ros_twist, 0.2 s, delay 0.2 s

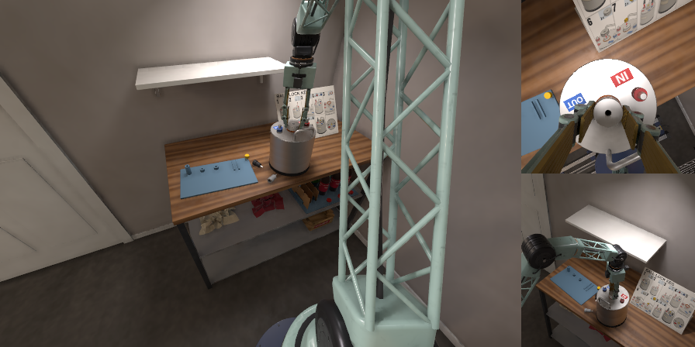R 758 -306 243, 0 0 -100, -62 -79 0, 56. Camera 57 176 658, 69 -31 -66, -41 -91 0

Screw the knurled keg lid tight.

twist: {linear: {x: 0.000, y: 0.001, z: 0.000}, angular: {x: 0.00, y: 0.00, z: -1.10}}
gripper: {position: 0.053}
